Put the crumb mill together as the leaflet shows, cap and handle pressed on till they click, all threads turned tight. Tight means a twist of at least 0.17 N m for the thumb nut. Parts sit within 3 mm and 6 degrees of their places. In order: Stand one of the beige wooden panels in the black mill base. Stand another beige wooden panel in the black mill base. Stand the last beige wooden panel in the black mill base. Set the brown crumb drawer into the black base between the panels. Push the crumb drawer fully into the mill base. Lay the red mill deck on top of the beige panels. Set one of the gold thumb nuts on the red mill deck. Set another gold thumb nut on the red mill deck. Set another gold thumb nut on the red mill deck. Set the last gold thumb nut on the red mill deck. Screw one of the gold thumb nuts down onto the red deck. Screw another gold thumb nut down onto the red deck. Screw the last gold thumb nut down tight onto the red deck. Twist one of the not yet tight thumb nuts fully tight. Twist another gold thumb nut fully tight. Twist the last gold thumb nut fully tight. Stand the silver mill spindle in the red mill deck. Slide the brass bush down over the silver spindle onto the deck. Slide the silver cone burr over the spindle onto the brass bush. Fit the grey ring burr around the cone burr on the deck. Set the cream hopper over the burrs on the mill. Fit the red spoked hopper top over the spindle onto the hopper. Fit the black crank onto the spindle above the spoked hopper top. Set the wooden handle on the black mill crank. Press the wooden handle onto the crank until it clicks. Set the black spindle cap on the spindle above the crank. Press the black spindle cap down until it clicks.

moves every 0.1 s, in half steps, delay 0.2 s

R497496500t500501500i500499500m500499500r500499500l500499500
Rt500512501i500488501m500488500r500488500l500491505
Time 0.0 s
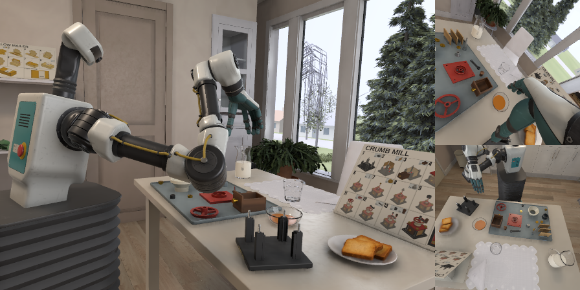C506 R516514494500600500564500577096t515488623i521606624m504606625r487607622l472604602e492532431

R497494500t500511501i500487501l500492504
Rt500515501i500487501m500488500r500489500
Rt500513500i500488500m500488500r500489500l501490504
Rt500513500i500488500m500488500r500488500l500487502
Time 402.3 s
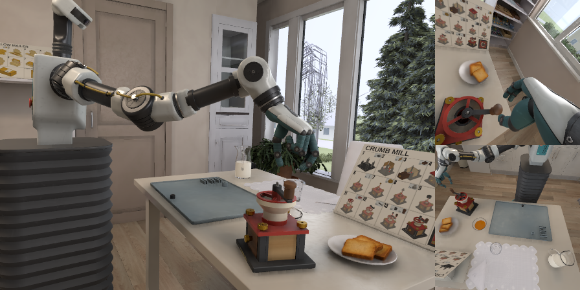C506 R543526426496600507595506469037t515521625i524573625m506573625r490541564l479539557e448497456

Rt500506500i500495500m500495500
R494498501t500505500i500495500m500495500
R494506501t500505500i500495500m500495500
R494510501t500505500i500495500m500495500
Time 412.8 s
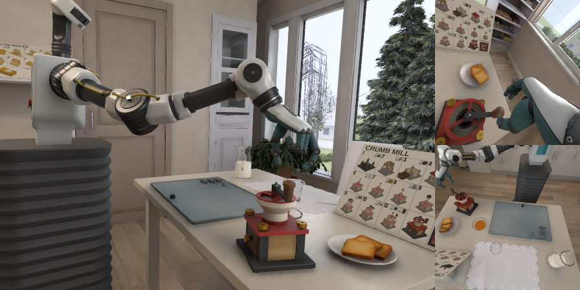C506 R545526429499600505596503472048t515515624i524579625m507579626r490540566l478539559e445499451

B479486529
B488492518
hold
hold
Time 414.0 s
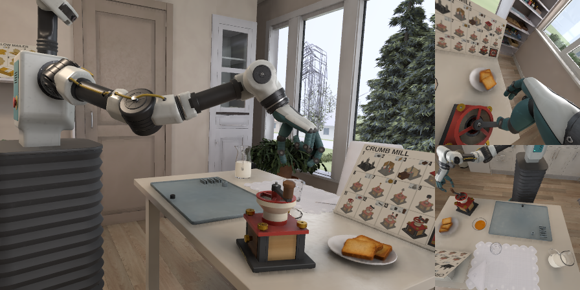C506 R549526437498600505598503481048t515515624i524579625m507579626r490540566l478539559e448499450

R484504526499490502500t500502500i500499500m500499500
R472514551499480502500t500501500
R461522573496472502500
R455528588495466504500
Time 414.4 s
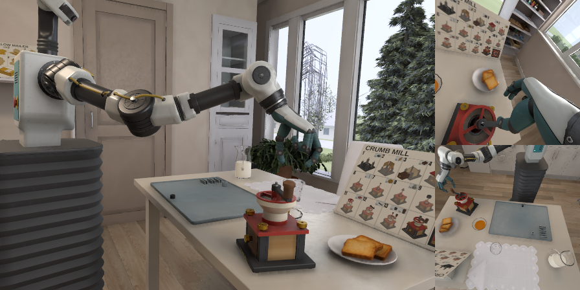C506 R548527441497600505599503486047t515516624i524578625m507578626r490540566l478539559e448500449

R450532599497462505500
R447532600497462505500
R447532597497462505500
R445532596498462503500
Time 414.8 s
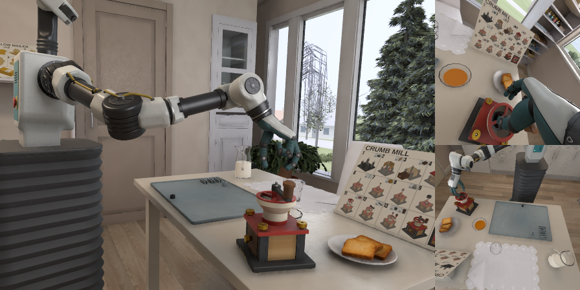C506 R539534459494600500599506510047t515516624i524578625m507578626r490540566l478539559e440502439

R443532595498462503500
R442530594498462503500
R440530592499462504500
R438530588500464503500
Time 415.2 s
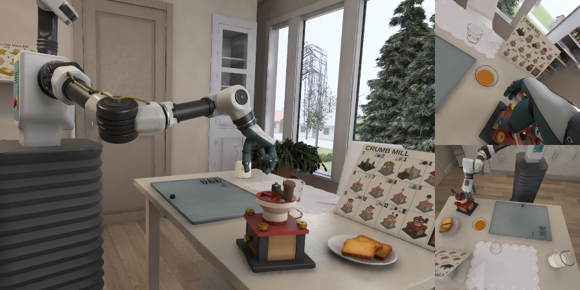C506 R529540476493600496594508534047t515516624i524578625m507578626r490540566l478539559e437504436

R434532588499464502500
R430532586499464502500
R432532584502464501500
R430532583502464501500
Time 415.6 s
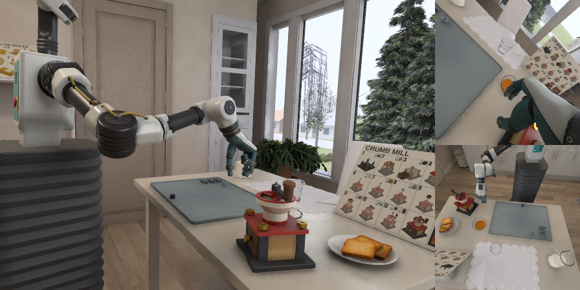C506 R514549497493599492579511560047t515516624i524578625m507578626r490540566l478539559e435513440

R428532582502464501500
R425532582502464501500
R425532579502466501500
R424532577503466500500
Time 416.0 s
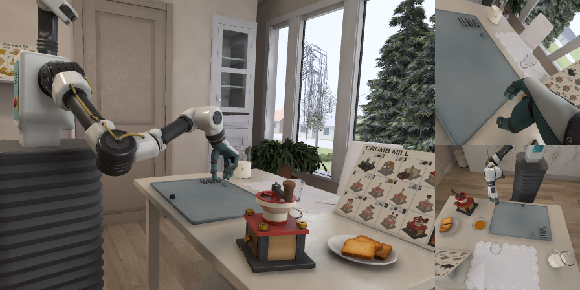C506 R500556514494599491561511579047t515516624i524578625m507578626r490540566l478539559e431527448

R423532575504466501500
R421534574504466501500
R422532573506466499500
R418534572506466499500
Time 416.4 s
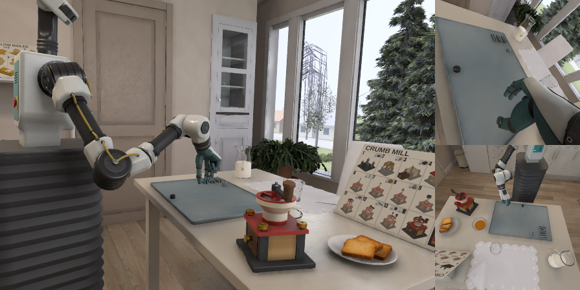C506 R484564531496600492539509592047t515516624i524578625m507578626r490540566l478539559e423542462

R419534570506466499500
R419536570506466499500
R419536568506466499500
R421534564507468500500
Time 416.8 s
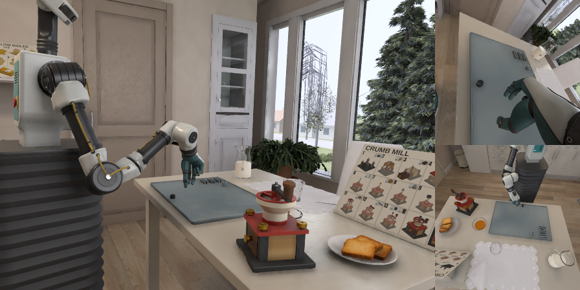C506 R468571546499600495515505599047t515516624i524578625m507578626r490540566l478539559e410553479

R433528553506474499500
R452520537504482501500
R473508520503490500500
hold
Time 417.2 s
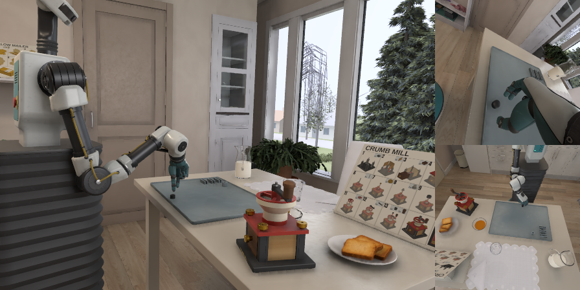C506 R453579558500600499494501600047t515516624i524578625m507578626r490540566l478539559e395558495

hold
hold
hold
hold
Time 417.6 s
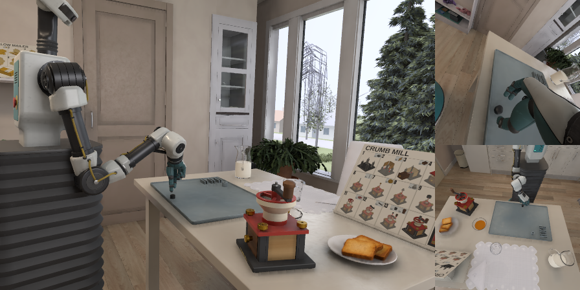C506 R451580560500600500491500600047t515516624i524578625m507578626r490540566l478539559e392558498

R502498501
hold
R502498501
R500498500
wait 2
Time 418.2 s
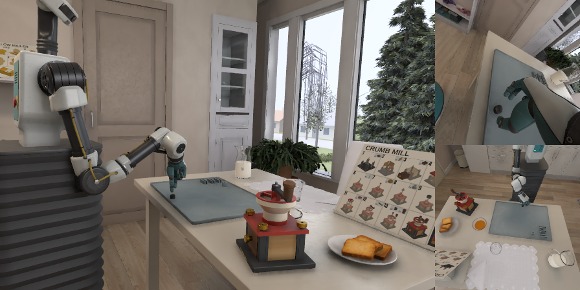C506 R451580560500600500491500600047t515516624i524578625m507578626r490540566l478539559e393558498

R497510500t500505500i500495500m500494500
R497524500
R497532500i500495500m500494500
R497532500500500500500t500504500i500495500m500494500
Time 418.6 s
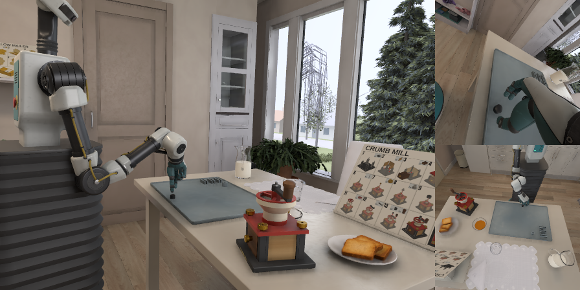C506 R452581560500600500491500600045t515517624i524577625m507577626r490540566l478539559e393558498

R497526500t500504500i500495500m500494500
R497516500t500504500i500495500m500494500
Rt499504500i500495500m500494500
Rt499505500i500495500m500494500
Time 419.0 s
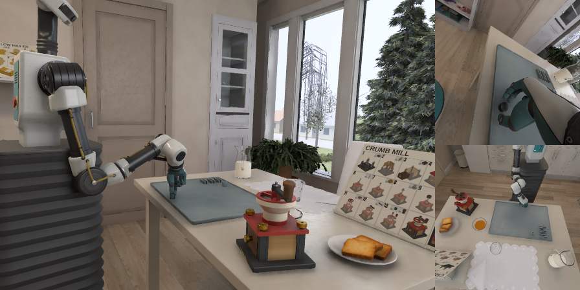C506 R451588560500600500491500600032t516522625i524570626m507568626r490540566l478539559e391558496

Ri500495500m500494500
Rt500506500i500494500m500494500
Rt500506500i500494500m500494500
Rt500506500i500494500m500493500
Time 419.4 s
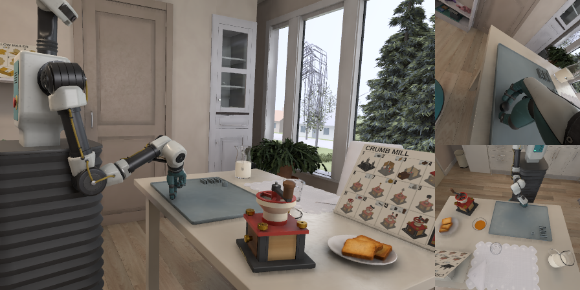C506 R451588560500600500491500600021t515527625i524564626m507561626r490540566l478539559e391558496

Rt500500499m500499499
Rt501508498i499497499m499496498r500500499
R498498499t501515496i499496498m499494497r500500497l501501498
R497480500t502519494i499495497m499492496
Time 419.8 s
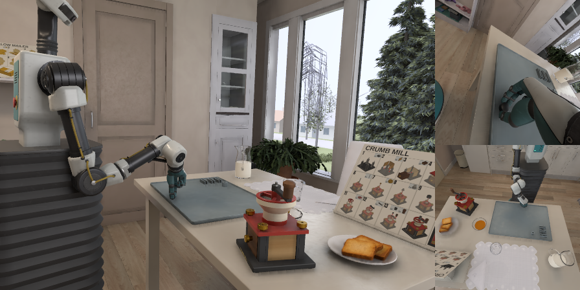C506 R451588560500600500491500600015t515528625i524559626m507558627r490540566l478539559e391558496

R497464500t501517495i499493497r500500497l501501497
R499456502t501516495i498492497m500491496r500500497
R499460502i498491497r500500497l500500498
R497474500r500500497l500500498
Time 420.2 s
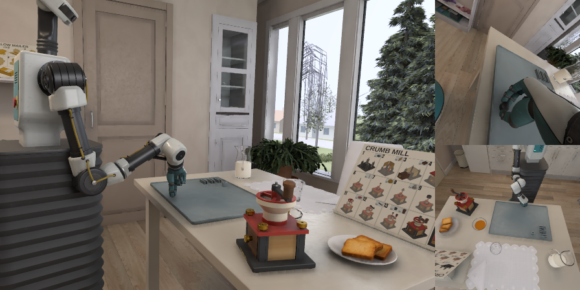C506 R451585560500600500491500600013t515531624i524560625m506558626r490540563l479540557e392558497

R497488500
Rr500501497l500501498
hold
R503496500
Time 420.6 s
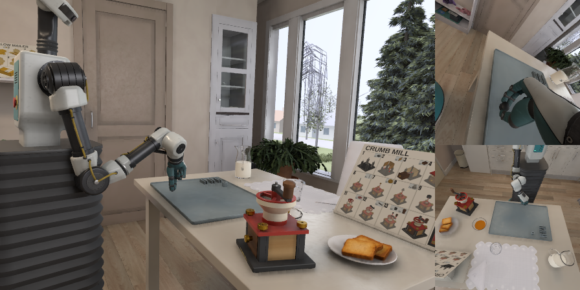C506 R451580560500600500491500600013t515531624i524560625m507558626r490540560l479540555e393558498

R521486488497502500500r500501498l500501498
R543476474494504501500
R563468459492504501500
R577462449490506500500r499501499l500500499
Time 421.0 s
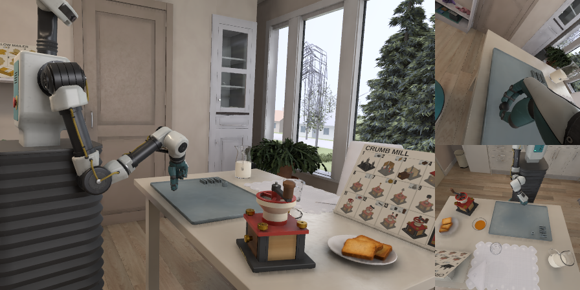C506 R454578558500600499492501600013t515531624i524560625m507558626r490541557l478542552e395558497

R582458442490508500500
R580458441492510501500
R580458439492510501500
R581458437492510501500
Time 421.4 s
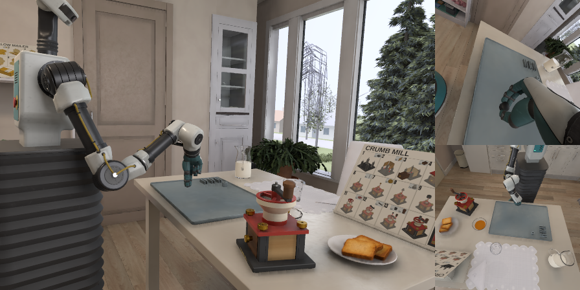C506 R471571547499600492497508600013t515531624i524560625m507558626r490542556l478542551e413552486

R577460435493512500500
R575462431494514501500
R573462427496516499500
R574462425497518498500
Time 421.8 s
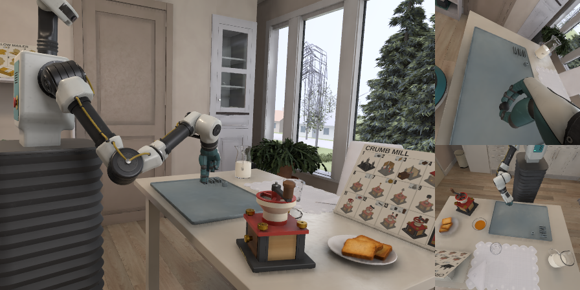C506 R488563533496599487505513599013t515531624i524560625m507558626r490542556l478542551e428542475

R568464423498518499500
R567464422498518499500
R565464418498520499500
R561464416501522498500
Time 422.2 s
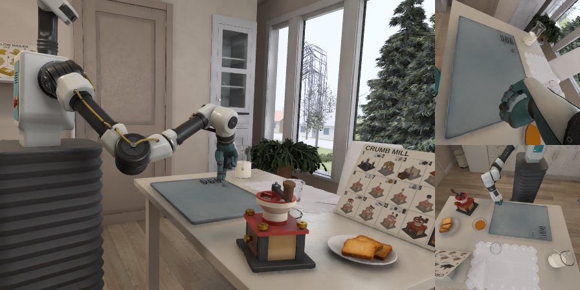C506 R503556517494599486518515597013t515531624i524560625m507558626r490542556l478542551e437530464

R558464414502522497500
R556464413502522497500
R554464409502524497500
R547464408503524495500
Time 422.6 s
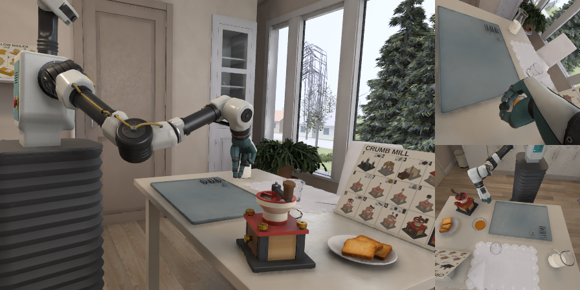C506 R517549499493599487533514593013t515531624i524560625m507558626r490542556l478542551e442519456

R545462404505524493500
R539464403506526495500
R536464400507526493500
R531464400507526493500
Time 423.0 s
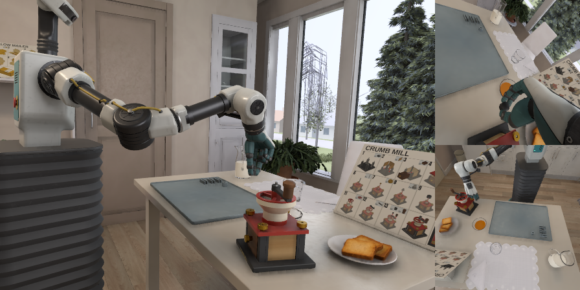C506 R528542479494600492549510586013t515531624i524560625m507558626r490542556l478542551e444509448

R528464397509526491500
R526466401509528491500
R519476413506524492500
R514488434505518493500
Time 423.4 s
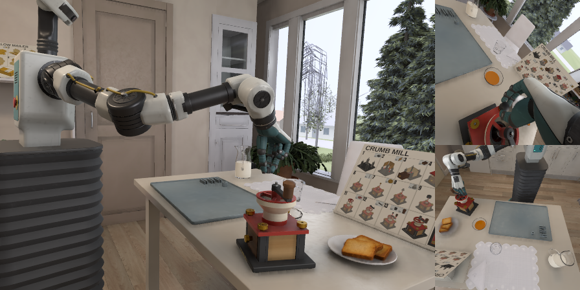C506 R535536457498600499565502576013t515531624i524560625m507558626r490542556l478542551e443499441

R507506459503512495500
R500524483
R495520497
R494506501
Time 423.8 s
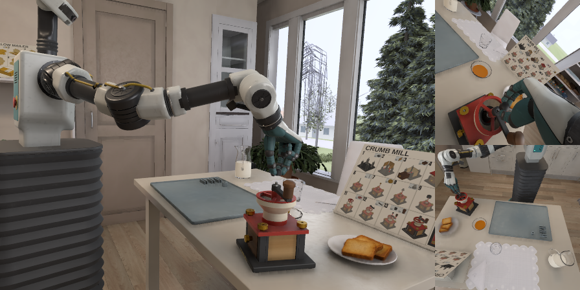C506 R539535445502600503574496567013t515531624i524560625m507558626r490542556l478542551e443495440

hold
hold
hold
hold
R493496503
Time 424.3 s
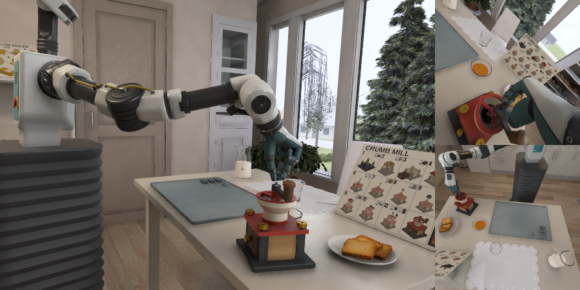C506 R539538445502600503574497567013t515531624i524560625m507558626r490542556l478542551e443496440

R490496503
R490494503
hold
hold
hold
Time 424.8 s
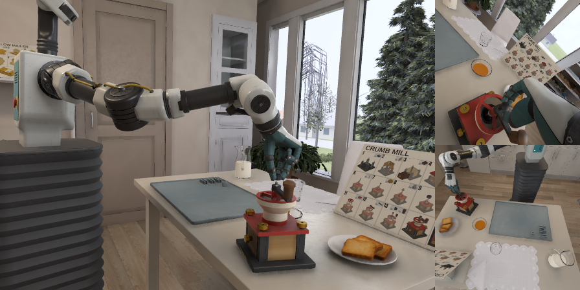C506 R539537445502600502574497567013t515531624i524560625m507558626r490542556l478542551e443496439

R492502501
R492508501501500498500
R492510501
R494508501
R494504501
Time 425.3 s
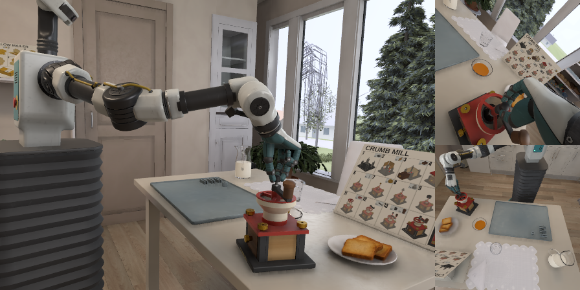C506 R539539445503600503574496567013t515531624i524560625m507558626r490542556l478542551e442496438

Rt500515496r500501500
R493496503
hold
hold
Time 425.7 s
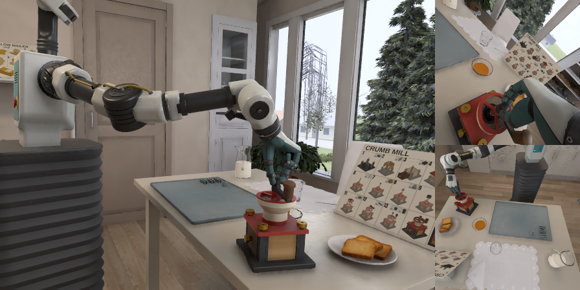C506 R539540445503600503574496567013t515530624i524559625m507558626r490542556l478542551e442496438

R494500501
R494504501
R493502503
hold
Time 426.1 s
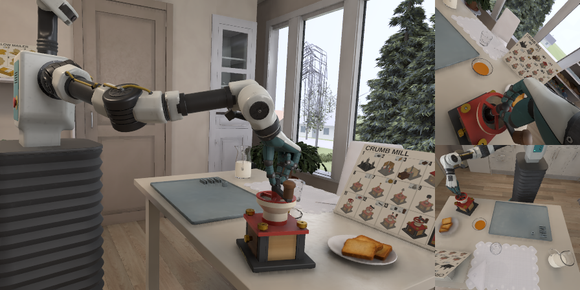C506 R539541445503600503574496567013t514530625i524559625m507558626r490543556l478542551e442496438

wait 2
Rt501508498i499496499m499495498
R494496501t499500500i500499500m500499500
Rt500498500i500502500m500502500
Rt500496500i500504500m500504500
Rt500493500i500509500m500512499r500499502l500499501
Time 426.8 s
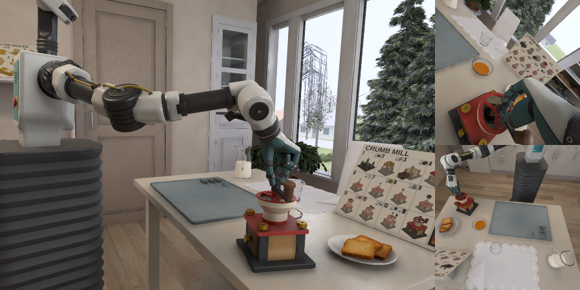C506 R539541445503600503574496567014t514529625i524559625m507558626r490543556l478542551e442496438

R493494503t501494499i500509500m500512499r500498504l500500503
R493476503t501499500i500506500m500507500r500499503l500499504
R493460503i500502500r500499506l501497504
R494466501l501498505
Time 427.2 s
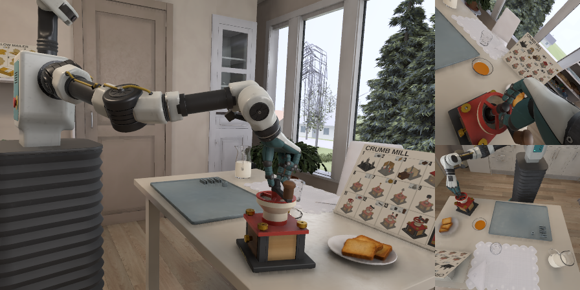C506 R539541445503600503574496567029t514523625i524567625m507568625r490542558l478541552e442496438

R494484501r500499505
hold
Rr500500502l501500502
Rt500506500i500495500m499494500
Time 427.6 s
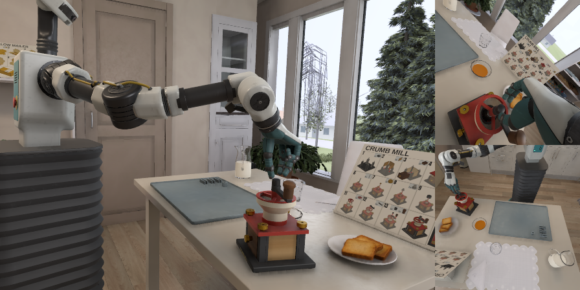C506 R539536445503600503574496567030t515524625i524569625m507570626r490541564l478539558e442495438

Rr500500501
R493494503t500506500i500495500m500494500
Rt500505500i500495500m500494500
R492496501t500505500i500495500m500494500
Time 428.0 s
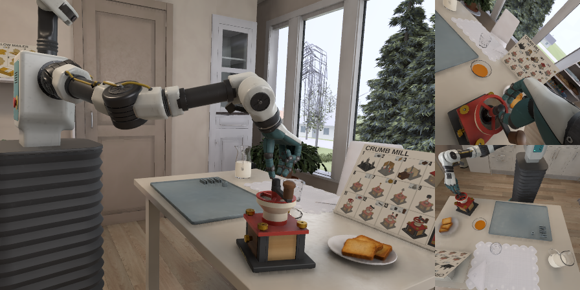C506 R539536445503600503574496567022t515528625i524566625m506565626r490540566l479539560e442495438

R492498501t500505500i500495500m500494500
R493500500t500505500i500494500m500493499
Rt500506500i500495500m500494500
R493498500t500506500i500494500m500494500
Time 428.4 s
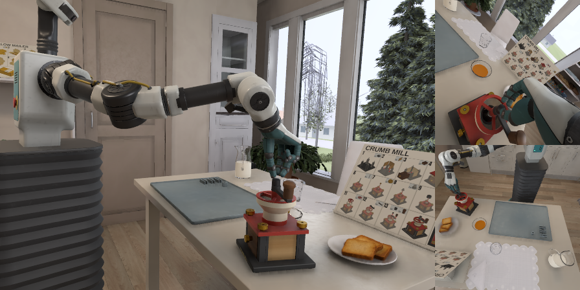C506 R538536445503600503574496567010t515534625i524560626m506559626r490540566l479539560e442494437

R492498501t500506500i500494500m500496500
R492500501t500506498i499496499m500496498
R492502501t501517494i498491497m499492496r500500498l500500498
R494506501t503526488i496488494m499488493r500500497l500500497
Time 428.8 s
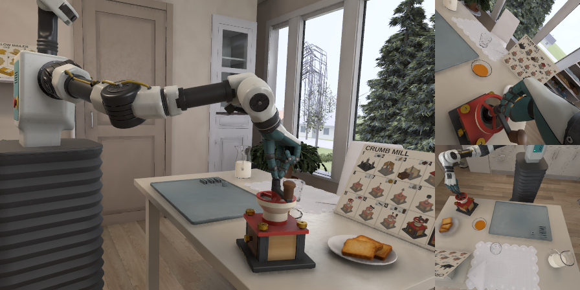C506 R538537445503600503574496567000t515540625i524553626m506552626r490540566l479539560e441494437

R494512501t503529486i496486494m499487493l501500497
R495520504t504534481i496483492m498485491r500500497l501501497
R496526502t504531483i497484492m497486492r500500497
R498532503t505531482i498482491l500500498
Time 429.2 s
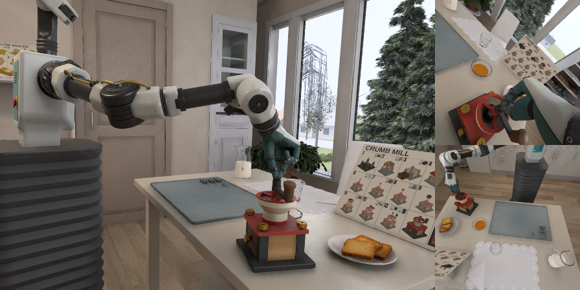C506 R538537445504600503574495567000t515544624i522551625m507549624r490540564l479539557e441494437

R499536502t504528485i498484492m499489493r500500497l500500498
R500534503t503526487i497486494m499491495l500500498
Rt504528485i497484493m499490494r500501497l500501498
R500528503t504531482i497483491m499489494l500501498
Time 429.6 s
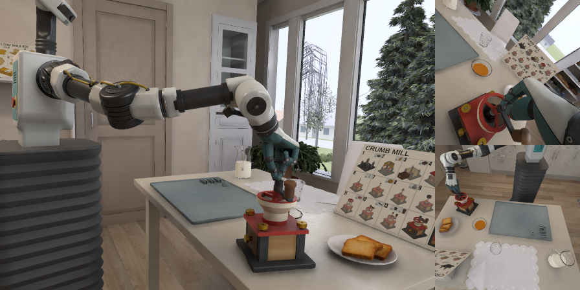C506 R538538444504600503574495567000t516545623i522552625m506546623r490540561l479539555e441495437

R504516505i493484492m500493496r500501498
R504504508r500501498l500501499
R504494508i494483492l500501499
R503486507i493486493r499501499
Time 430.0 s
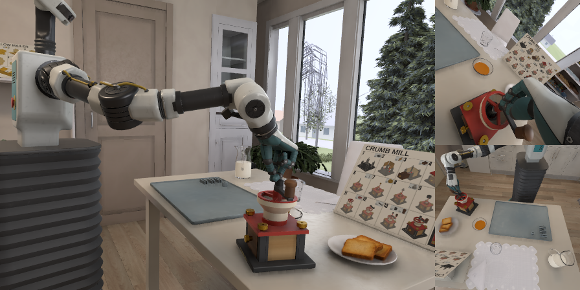C506 R537540444503600503574496567000t516551621i525551625m505538618r490541558l478541552e441496438

R503478507r499501499
R504472505r500502499
Rt504519490i497489495m500499500r500501498l500501498
Rt502506497i500495498m500505503r500501498
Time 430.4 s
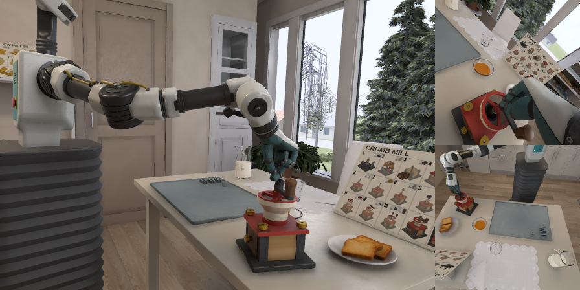C506 R537538444502600503574496567000t514551621i523549624m505537618r490542556l478542551e441494436

Rt501499500i501498500m499508505r500501498
Rt499492501i502501501m499510506
R493494500t498493501m499509506r500500502l501499502
Rr500498504l501498504
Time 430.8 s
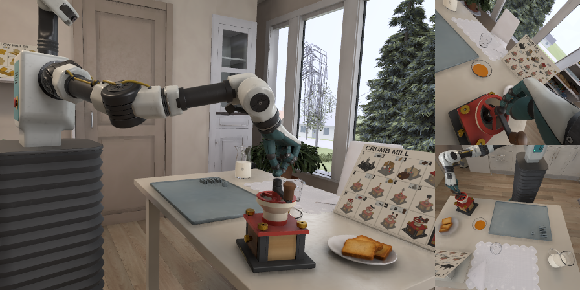C506 R538536445503600503574496567000t515552621i525550625m505539619r490543554l478543549e441494437

Rt498492501i501502500m498510506
R493496503t497485503i502508502m498517507r500499504l501499503
R493494503t497476503i502516502m498527508r500499507l501499506
R494494501t496474503i500517501m498527506r500500505l500500504
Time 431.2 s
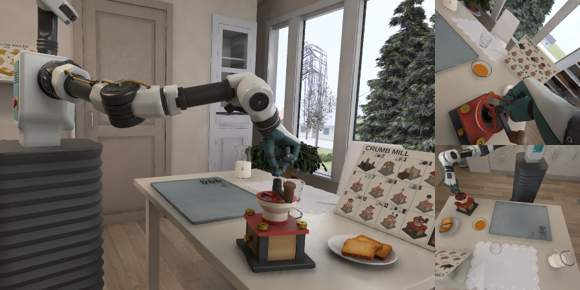C506 R538536444503600503574496567000t515550620i526551626m505539620r490542557l478541552e441494436

R496496499t499483501i498512500m500516501r500500504l500500503
Rt500493500i498507499m501507499r500500502l500500502
R497498500t501498501i498502499
Rt501500501m502501500
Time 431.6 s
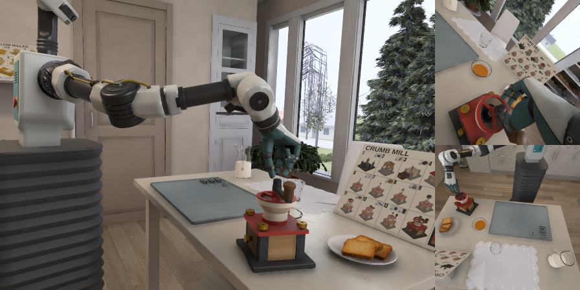C506 R538536444503600503574496567028t513525623i527568628m503567627r490541563l479540557e441494437

Ri499499499m502500500r500499501l500499501
R494496501t501501500
R496500499t501501500m501500499r500499501
R494506501i499500499m501500499
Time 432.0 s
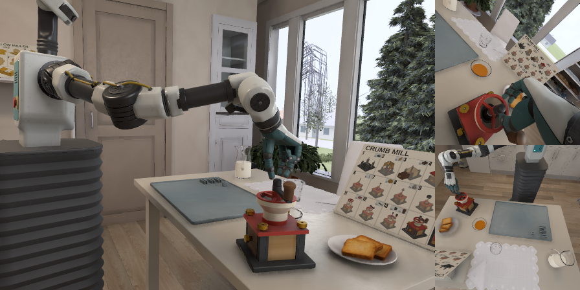C506 R539536444503600503574496567032t514523624i525570626m505569626r490541565l479540559e442495438

R494512501
R494514501
R493514503
R493510503
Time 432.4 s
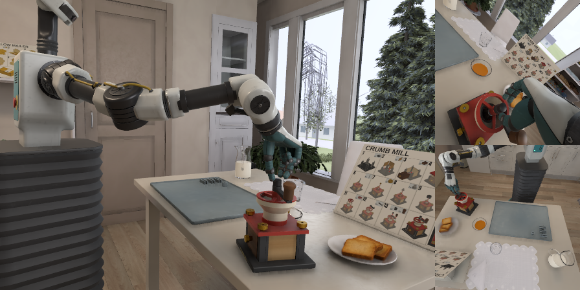C506 R539538444503600503574496567030t514524624i524569625m506569625r490540566l478539560e442495439

R493504503
hold
hold
hold
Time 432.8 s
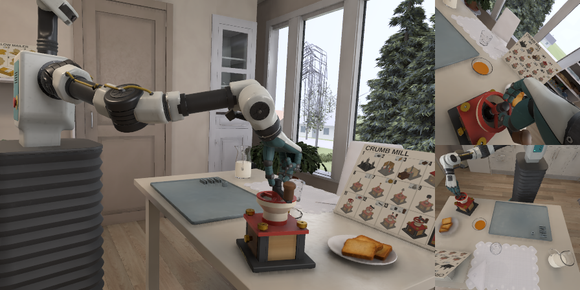C506 R539541444503600503574496567030t514524624i523569625m506569625r490540566l478539560e442497439

Rt501503500i500496500m500495500
hold
Rt500503500i500496500m500495500
Rt500503501i500496500m500495500
Ri500496500m500495500
